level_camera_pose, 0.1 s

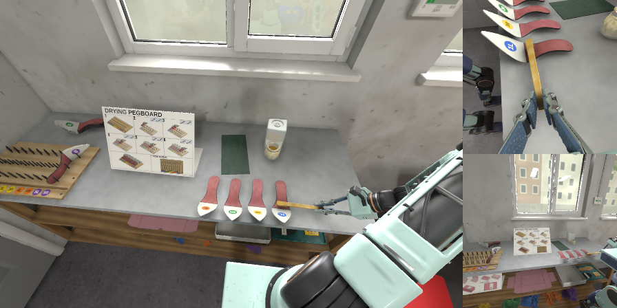R 361 723 341, -62 75 25, 13 -21 97, 13. Base. Head 6 49. Camera 757, 0 75 66, 100 0 0
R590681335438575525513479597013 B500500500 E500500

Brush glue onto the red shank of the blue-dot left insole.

R591678341437576516513489599009 E499500
